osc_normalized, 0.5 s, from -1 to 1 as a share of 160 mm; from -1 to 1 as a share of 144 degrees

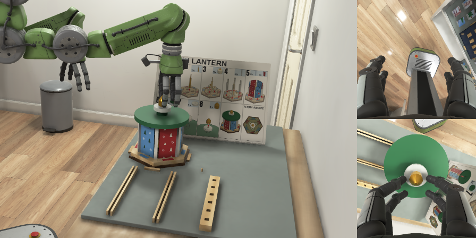R 496 -340 206, 0 0 -100, 33 94 0, 40, tips 18 -28 147, 18 28 147, -18 28 146, -18 -28 146. L 345 171 123, 0 0 -100, 20 -98 0, 126, tips 18 74 147, 18 -74 147, -18 -74 147, -18 74 147. Base. Camera -129 -1457 657, 48 80 -37, 87 -49 7

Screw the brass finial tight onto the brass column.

[-0.032, 0.103, -0.001, 0.000, 0.001, 0.437, 0.37, 0.000, 0.000, 0.000, 0.000, 0.000, 0.000, 0.000, 0.000, 0.000, 0.000, 0.000, 0.000, 0.000, 0.000, 0.000, 0.000, 0.000, 0.000, -1.00, 0.000, 0.000, 0.000, 0.000, 0.000, 0.000, 0.000, 0.000, 0.000, 0.000, 0.000, 0.000, 0.000, 0.000, 0.000]
